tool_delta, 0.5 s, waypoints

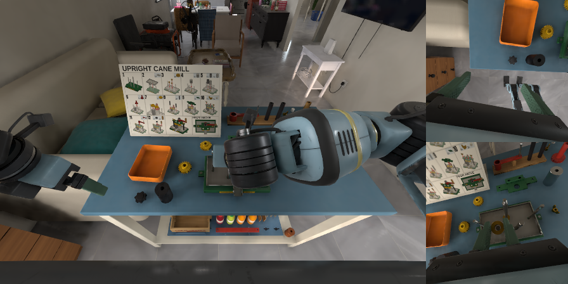R 56 347 267, 0 77 64, 100 0 -1, 26. L -311 326 158, 2 99 16, 98 1 -18, 110. Base. Head 0 48. Camera 511, 0 74 67, 100 0 0

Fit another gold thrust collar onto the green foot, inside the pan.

R492500510500500500474 L500500500 B500500500
